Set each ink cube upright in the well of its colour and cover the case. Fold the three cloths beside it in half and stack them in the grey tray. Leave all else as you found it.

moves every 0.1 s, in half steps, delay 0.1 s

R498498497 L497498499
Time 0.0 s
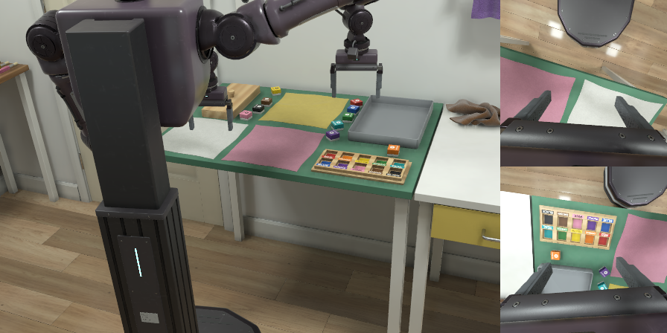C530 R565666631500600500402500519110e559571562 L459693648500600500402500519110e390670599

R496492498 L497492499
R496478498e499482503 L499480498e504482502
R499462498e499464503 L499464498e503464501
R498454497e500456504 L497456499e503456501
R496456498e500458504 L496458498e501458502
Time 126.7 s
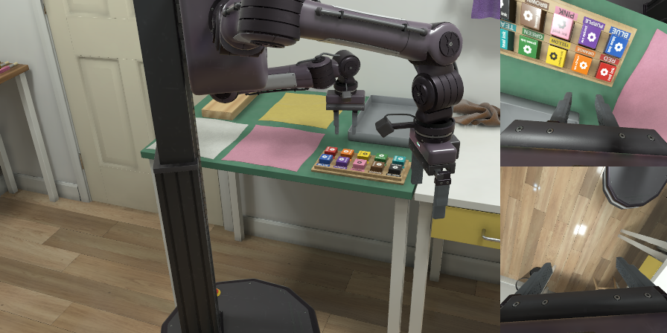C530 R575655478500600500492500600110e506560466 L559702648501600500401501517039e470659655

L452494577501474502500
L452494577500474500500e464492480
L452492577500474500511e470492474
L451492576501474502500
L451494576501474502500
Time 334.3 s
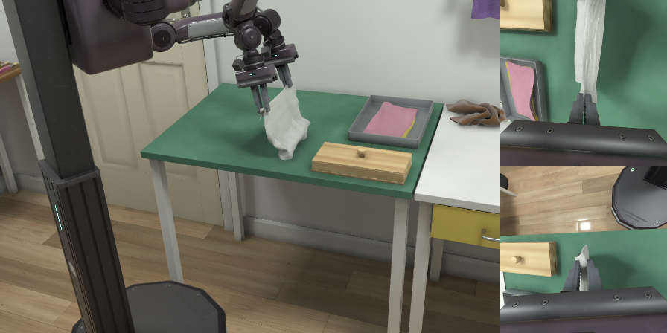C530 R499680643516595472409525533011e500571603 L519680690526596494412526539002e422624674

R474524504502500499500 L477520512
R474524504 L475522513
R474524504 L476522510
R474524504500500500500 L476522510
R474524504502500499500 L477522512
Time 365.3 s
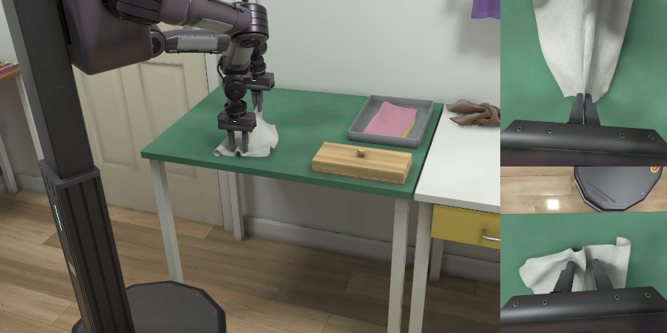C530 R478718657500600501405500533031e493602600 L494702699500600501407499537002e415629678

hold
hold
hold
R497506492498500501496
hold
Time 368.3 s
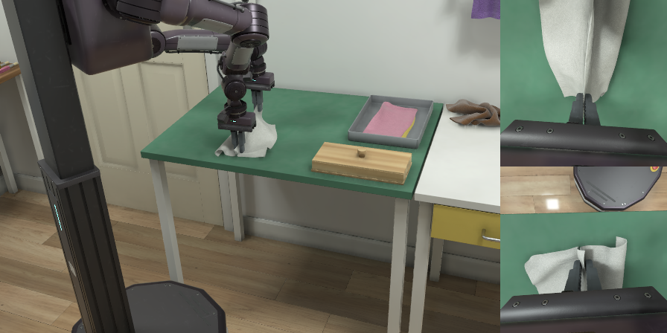C530 R478718657500600501406500533005e493602600 L494702699500600501407499537002e415629678

hold
hold
hold
hold
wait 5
R499496491 L500494500e508490509
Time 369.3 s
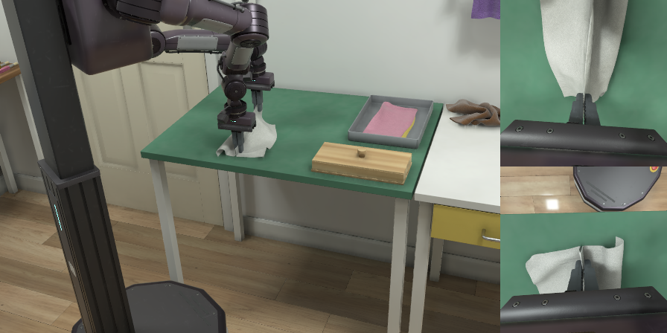C530 R478718657500600501406499533002e493602600 L494702699500600501407499537002e415629678

R499486491 L500490500
R499476494497502499500 L501486502
R499468494 L502484499499500498500
R497464492 L500484500
R499460494 L499484498
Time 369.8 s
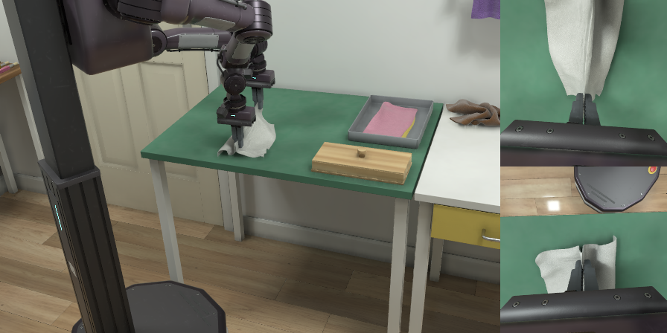C530 R478711656500600500406500534002e497598599 L495700700500600500407500537002e415628678

R500460496498502501500 L501484497
R499460498 L501482497500502500500
R501458497499502498500 L503478498
R502458496497502499500e508474502 L503474498
R502460496498502501500e508474502 L502470496
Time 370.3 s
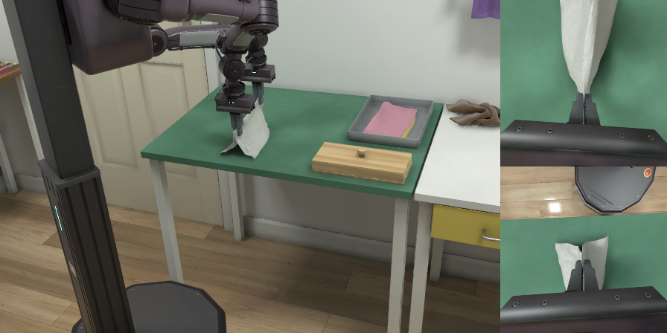C530 R478701656500600499406501535002e500594597 L496695700501600500407500537002e416628677

R502460496498502501500 L504468495
R504460495498502501500 L506466494
R506460494498502501500 L507466496500502500500
R504460495498502501500 L505468497
R504460495 L504468495
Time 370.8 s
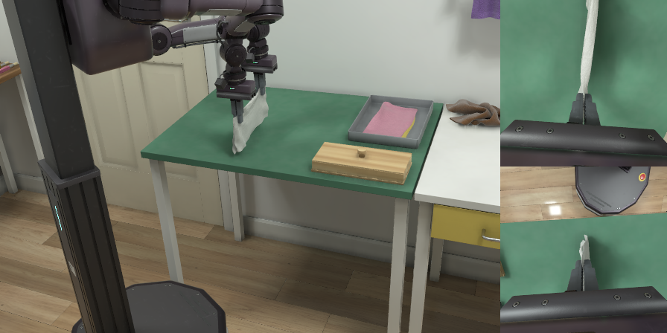C530 R480689655499600497407500537002e503586596 L498686699501600500408501538002e420626674

R501460494497502499500 L504466495
R502458496498502501500 L505466497
R504460495497502502500 L505466497
R504462495 L505466497500502500500e514492489
R501468494 L504472495
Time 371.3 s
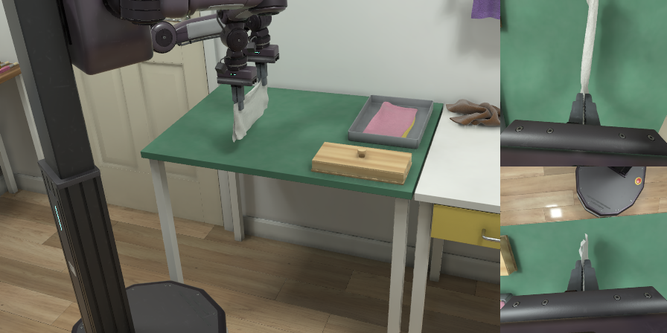C530 R481679654498600495408500539002e505581594 L500678699501600500408501539002e424625670

R500476496 L500480496
R499486498 L499488498
hold
L497498499
R498500497
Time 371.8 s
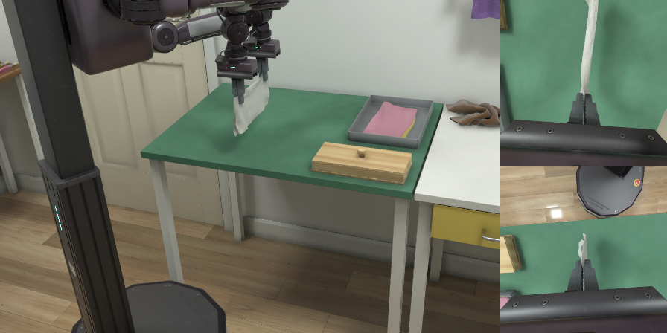C530 R482675654498600495408500539002e506579593 L500675699500600500408501539002e425624668

hold
hold
hold
hold
hold
hold
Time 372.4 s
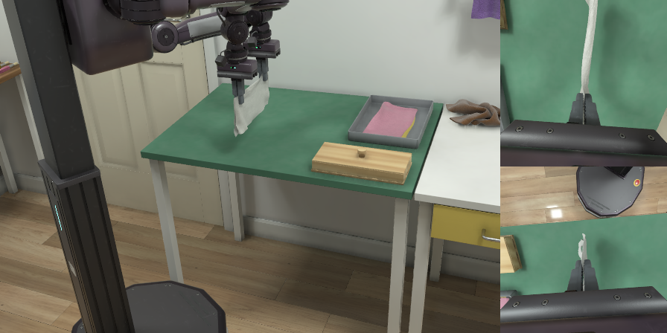C530 R482675654498600495408500539002e506579593 L500675698500600500408501539002e425624668

B503496500
B512487500
R501500497498502501500 B522475500
Re497492507 B531466500
B536460499
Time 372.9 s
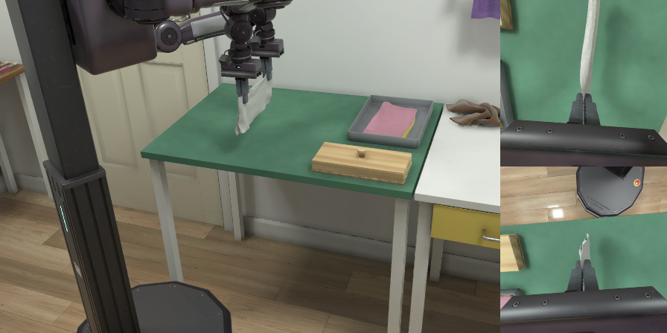C530 R490675652499600494408501539002e518579591 L509675697501600499408501539002e438624666

B538458499
B535460500
B530467500
B521477500
B511488500
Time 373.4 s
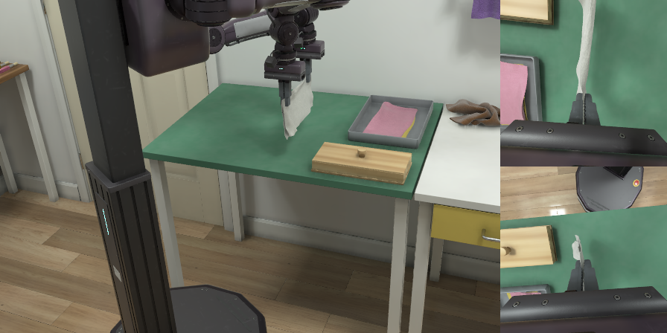C530 R518676645497600495408500539002e541578586 L537676690500600500408500539002e460625659

B504496500
B505499500
R497498499 B511497500
B518494500
B525491500
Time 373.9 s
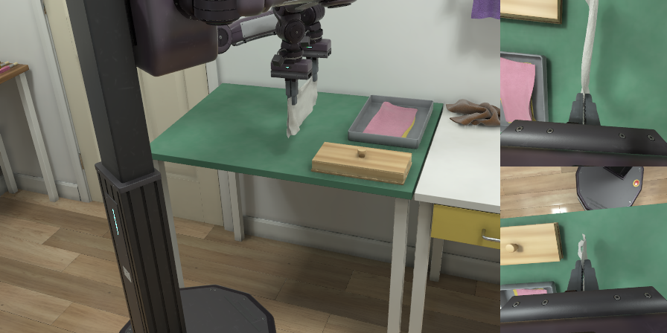C530 R523675646499600494408501539002e549578586 L542675690501600500408501539002e469625661

B531488499
B535487499
B538486500
B541486500
B543485500
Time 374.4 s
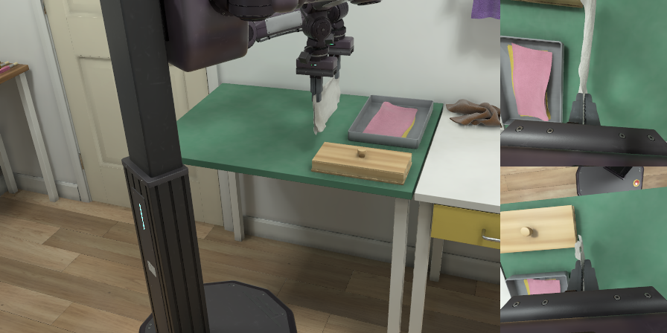C530 R541676650498600494408500540002e565578590 L560675694500600500408500539002e485625664

B544484500
B545484500
B545484499
B543485499
B540486499
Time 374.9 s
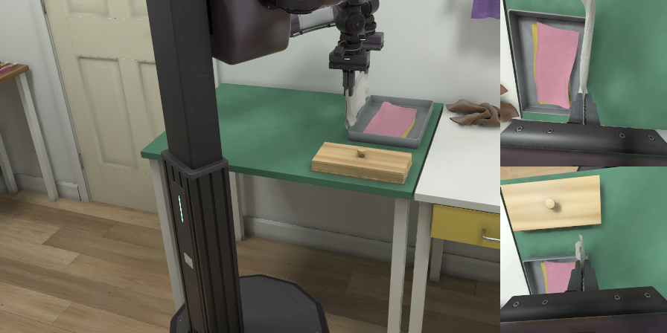C530 R566676657498600494408500540002e590578597 L585675701500600500408500539002e510625671

B537487500
B533488500
B528490500
B523492499
B518494500
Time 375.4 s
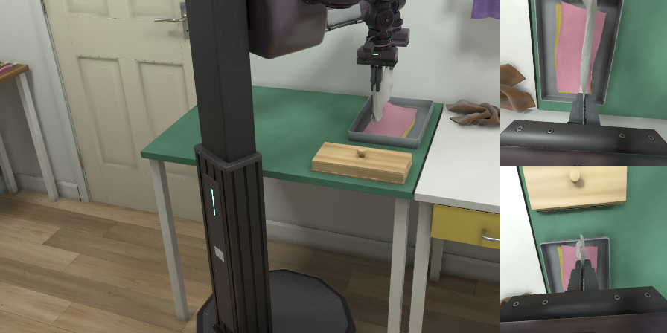C530 R587676662498600494408500540002e610578602 L606676706500600500408500539002e530625676

B512496500
hold
hold
hold
hold
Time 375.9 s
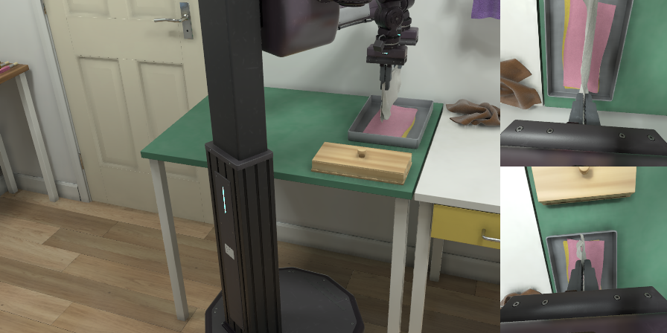C530 R592676664498600494408500540002e615578603 L611676708500600500408500539002e536625677

hold
hold
hold
hold
hold
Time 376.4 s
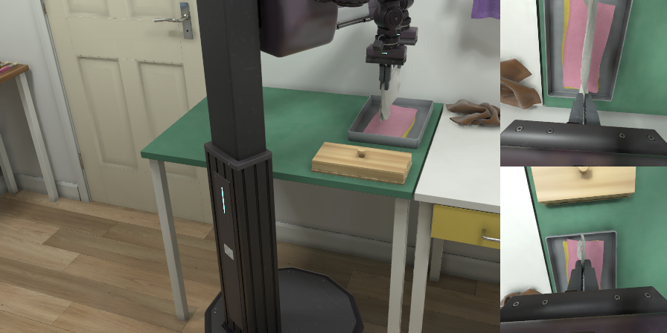C530 R592676664498600494408500540002e615578603 L611675708500600500408500539002e536625678

hold
hold
hold
hold
hold
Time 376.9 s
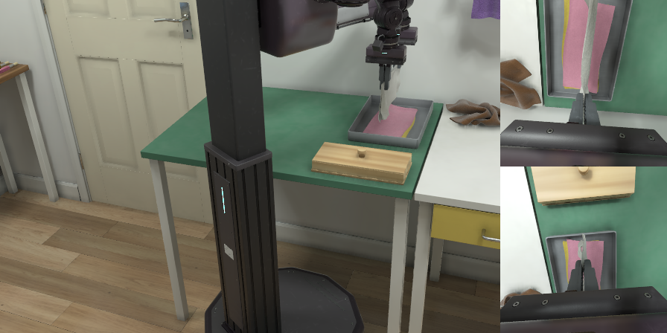C530 R592676664498600494408500540002e615578603 L611675708500600500408501539002e536625678

hold
hold
hold
R506500499 L506498499
R517500497e500488504 L515498498
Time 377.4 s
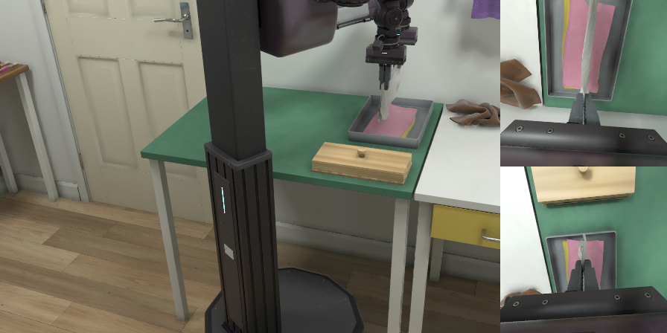C530 R592676664498600494408500540002e615578603 L611675708500600500408501539002e536624679

R524500497e501478502 L524500497e514476529
R528500496e503484498 L530500495e516466533
R536500497 L533498496
R538502497502500499500 L537500495500500500500
R538500497 L542500495
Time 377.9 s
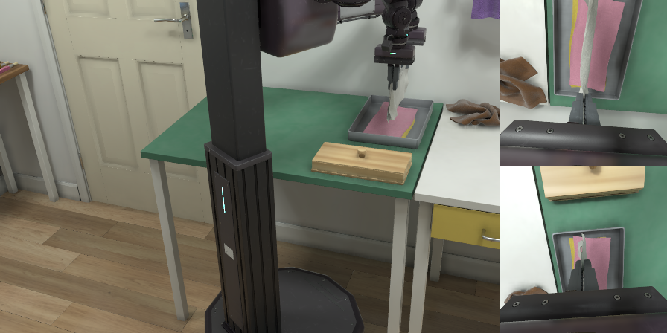C530 R599676663498600494408500540002e616575603 L618676707500600500408500539002e539619684

R540500496 L540500496
R533500496500498500500 L533498496
R524500497 L521498496
L510496496
R501498497 L499496498
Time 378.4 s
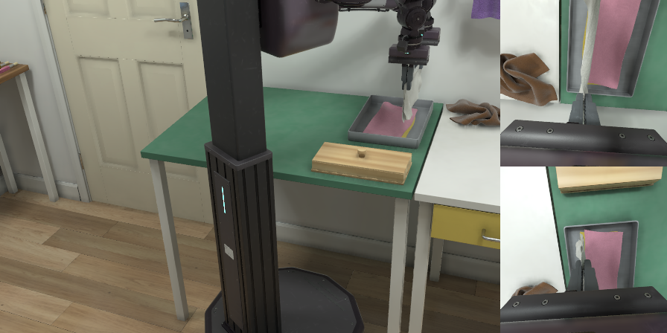C530 R609677663498600495408500539002e617574601 L629677707500600500408500539002e546608687

hold
hold
hold
hold
hold
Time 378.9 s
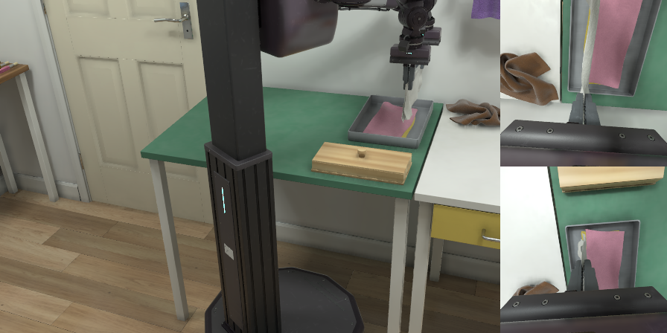C530 R610677663498600495408500539002e617574600 L629677707500600500408500539002e546607687

hold
hold
hold
hold
hold
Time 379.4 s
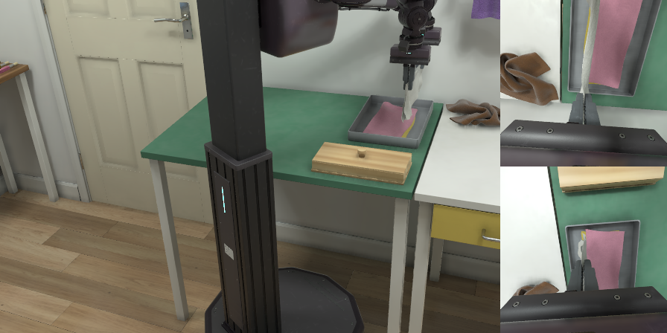C530 R610677663498600495408500539002e617574600 L629677707500600500408500539002e546607687

hold
R497506499501500497500 L496504498500500496500
R496512498499500494500 L495510496499500494500
R496516498496500490500 L493516497497500492500
R496518498495500489500 L495518496495500489500
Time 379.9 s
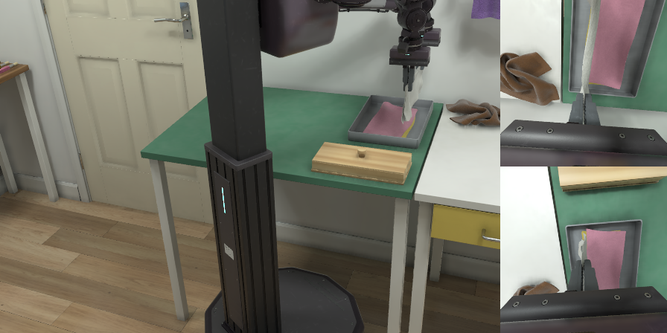C530 R609679663501600495408503539002e616576602 L629678707503600499408503539002e544610687

R499520498494500490500 L496518498495500489500
R499520498495500492500 L496518498495500489500
R496520498496500490500 L496518498495500489500
R494518499495500489500 L495518496496500490500
R493518500495500489500 L492518498496500490500
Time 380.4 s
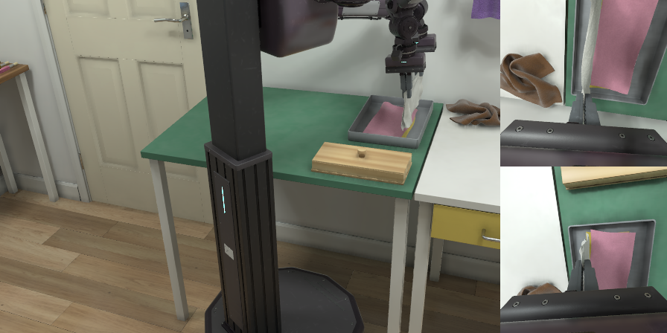C530 R609685663511599490409514538002e612579608 L629684707513599494409514539002e540616688

R489518502496500490500 L488518503495500489500
R488518503496500490500 L486518504495500489500
R486518504496500490500 L485516502496500490500
R486518504497500492500 L483516503497500492500
R483518503499500494500e477510524 L482516504499500494500
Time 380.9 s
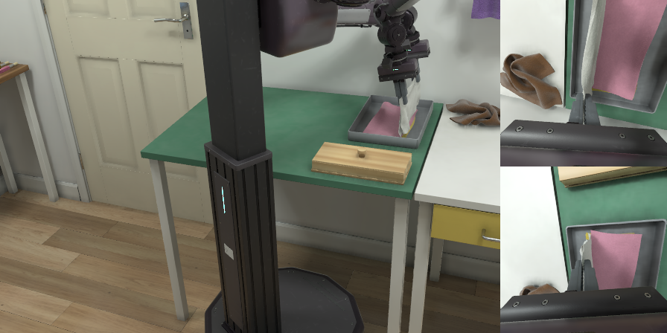C530 R606690664520597486410523538002e607583614 L627690708522597491411524538002e533623688

R480518506 L480518506
R478516507 L480518506
R480518506 L478518507
R480518506 L478516507
R480516506 L478516507
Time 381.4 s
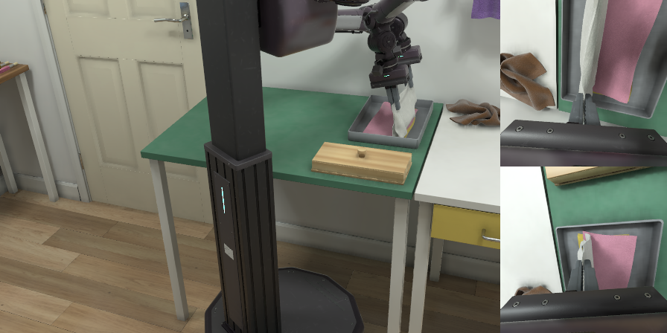C530 R601695666521597486411525537002e602586619 L621695710524597490411526538002e528626689

R478516507 L478516507
R478518507 L477516505
R478516507 L477516505
R478516507 L478514507
R478516507 L478516507
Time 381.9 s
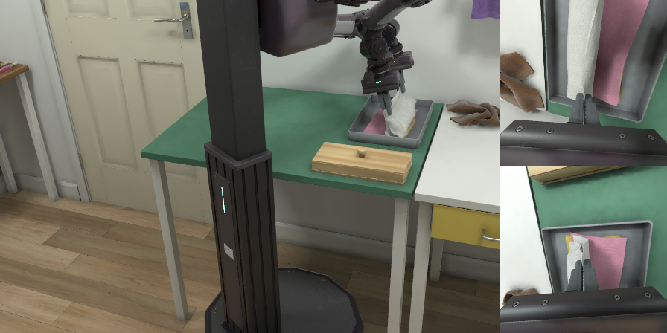C530 R596700669521597486411525537002e597591622 L616700713524597490411526538002e523629690

R478514507e479528508 L478516507
R477514505e480528506 L476514508
R477516505 L475514506
R478516507 L478514507
R478516507 L478514507
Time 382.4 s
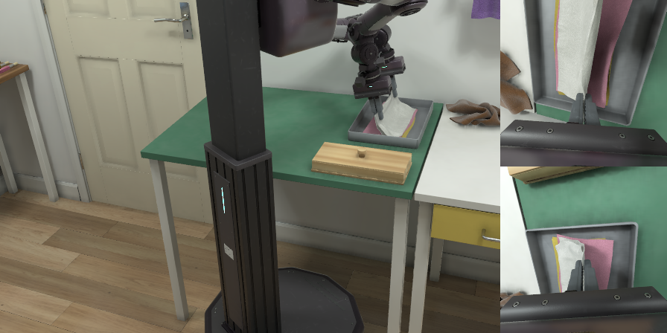C530 R590705671521597486411525537002e593596623 L610705715524597490411526538002e520631690

R480514506e475526506 L478514507
R480514506e476528503 L480514506
R483512503 L482512504
R489506502
L494500499
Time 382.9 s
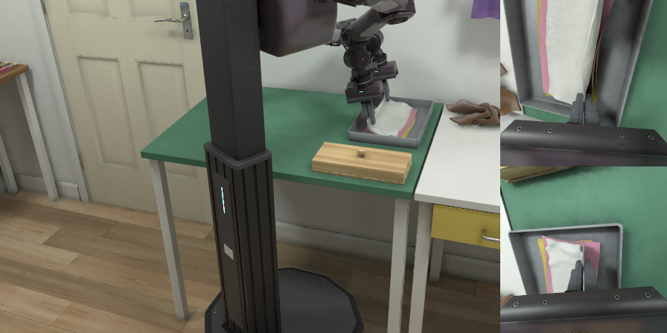C530 R585709674521597486411525537002e587601625 L605709717524597490411526538002e516632691

hold
hold
R500498496
hold
L501498497
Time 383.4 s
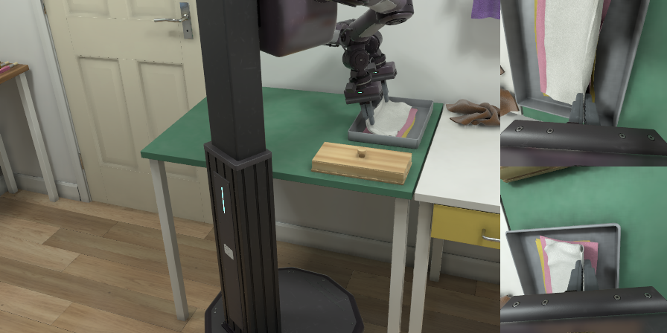C530 R584710674521597486411525537002e586601625 L604709717524597490411526538002e515632691

L502498496
hold
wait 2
R498498497500500500518 L498498497500500500518
hold
hold
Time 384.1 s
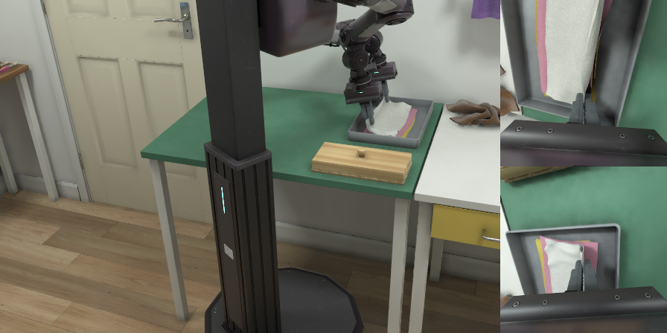C530 R584709674521597486411525537002e586601625 L605710717524597490411526538002e516632691

R501498497 L499496498
hold
hold
hold
hold
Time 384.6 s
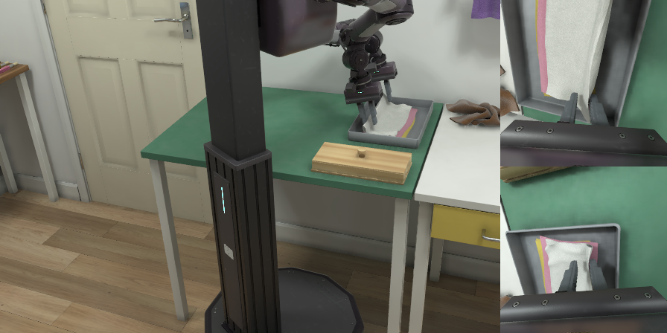C530 R584709674521597486411525537020e586601625 L605709717524597490411526538020e516632691

hold
hold
hold
R500498496
R501498494
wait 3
R493494500502498499500 L493494500
R486488504503498498500 L485488502
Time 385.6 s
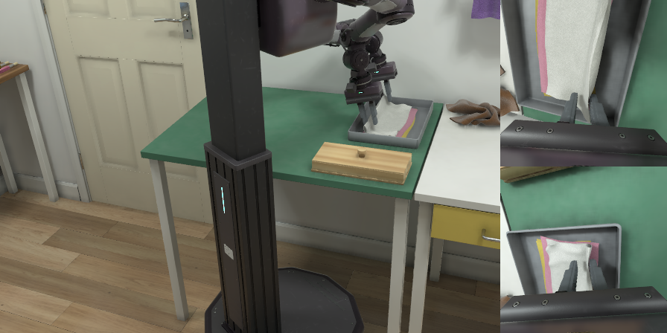C530 R585709674521597486411525537020e587601625 L605709717524597490411526538020e516632691

R481484507506500499500 L480484506e492500510
R476480508507500500500 L480478506501500502500
R478476507507500503500 L480474506501500506500
R483474506504500507500 L482474504503500508500
R486474504504500510500 L485474502504500510500
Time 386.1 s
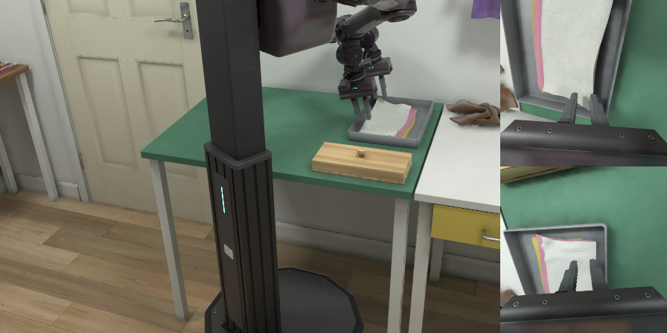C530 R579704676521597491410523538020e590598624 L600704720521597491410523538020e513633692

R488476503505500511500 L487476501505500511500
R491480501505500511500 L491478501505500511500
R494484499505500511540 L494482499505500511540
R494486499505500511500 L494484499505500511500
R496486498505500511500 L494486499506500513500
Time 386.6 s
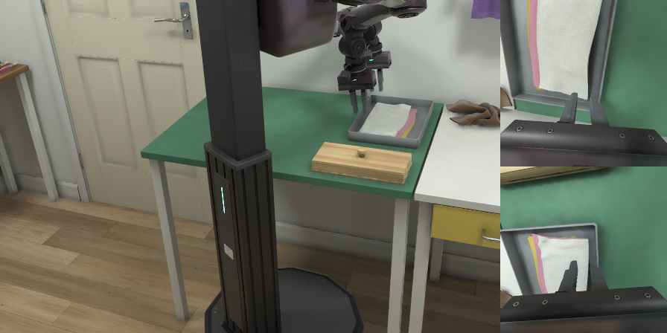C530 R577699677512599494409513539020e595596621 L597699720512599495409513539020e516632692

R496486498506500510500 L496486498506500513500
R497488499506500510500 L496486498505500511500
R497490499504500510500 L496488498505500508500
R497492499503500508500 L496490498503500505500
L498494497
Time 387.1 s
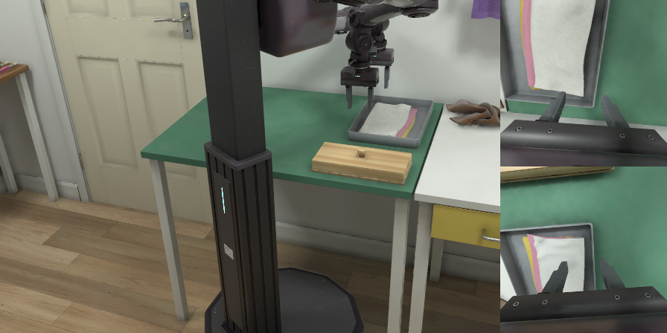C530 R576696678501600499408501539060e601595617 L596696721501600500408501539060e521630691

R500498496
hold
hold
R498490497 L497488495
R499482494 L497480495
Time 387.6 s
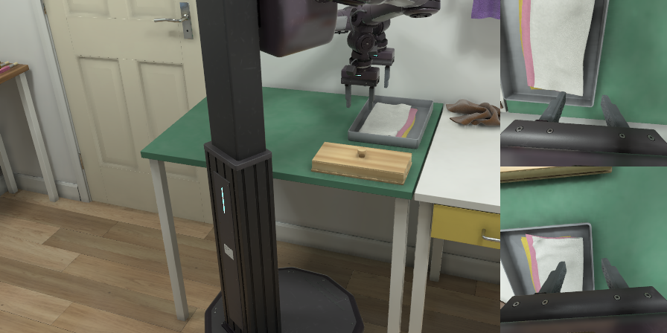C530 R576696678500600499408500539060e601595616 L596696721501600500408501539060e521630691

R500486496 Le504508481
Re500492504 L498494497501500502500e497516473
Le493514474
Le492512479
Le491512482
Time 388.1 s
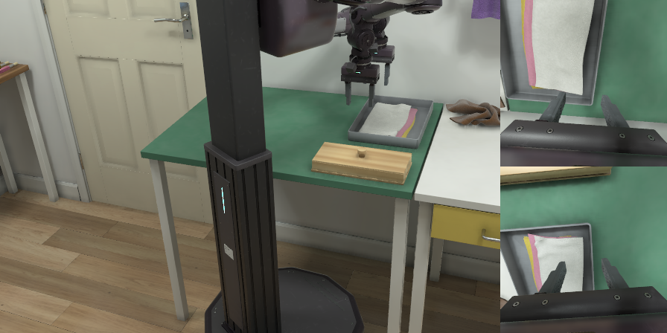C530 R576694678500600500408500539060e602593616 L596694720500600500408500539060e521633684

Le492510484
Le493508485
hold
Le495506492
hold
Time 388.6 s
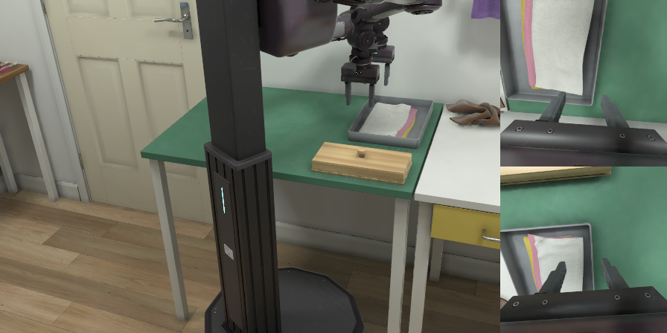C530 R576694678500600500408500539060e602594616 L596694721500600500408500539060e518636679

Le497504492
R500492496500500500540 L498492497500500500540
R499480494 L496482493
R500468493 L494468494
R500456493 L493456493
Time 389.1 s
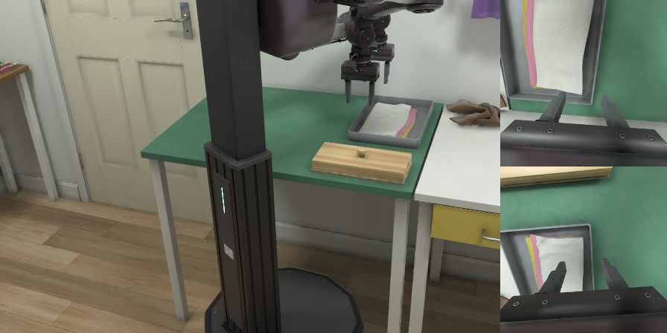C530 R576691677500600499408500539061e603593616 L596691720500600500408500539060e517638676

R499446491 L492446491
R498440489e516462495 L492438491
R498438489e515446498 L491436489
R498442489e514440496 L492442491
R499450491500500500500e509448499 L493452493501500502500
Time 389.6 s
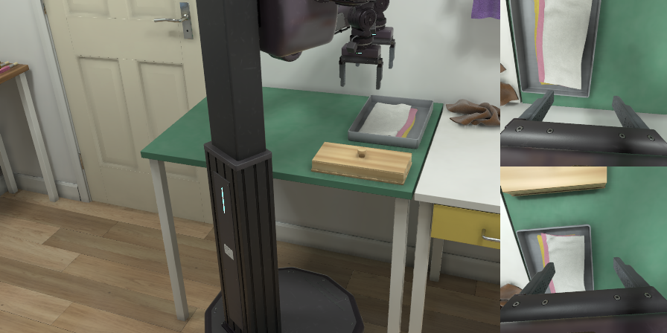C530 R576674675500600500408500539100e608580614 L593674718500600500408500539100e518638672

R499462494e508466497 L494460494e504498507
R499472494e503482498 L496472493
L497486495
hold
L499498498
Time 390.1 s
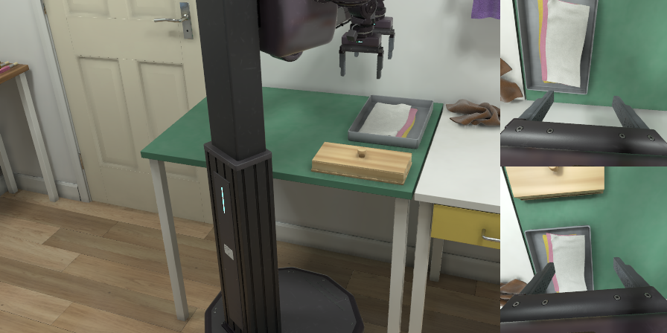C530 R576668674500600500408500539100e609575614 L593668717500600500408500539100e518638673

hold
R499498498 B499500500
B492502500
B480506500
B468509500
R490494495502500499500 B458511501
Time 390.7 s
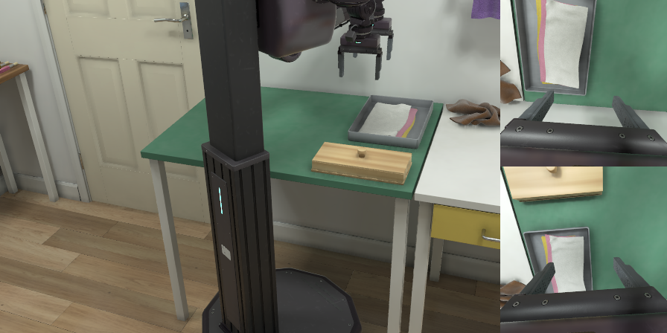C530 R571669673499600500408500539100e601575611 L588669716499600500408499539100e510638670

B449514501
B443516501
B440516501
B440516501
B442516501
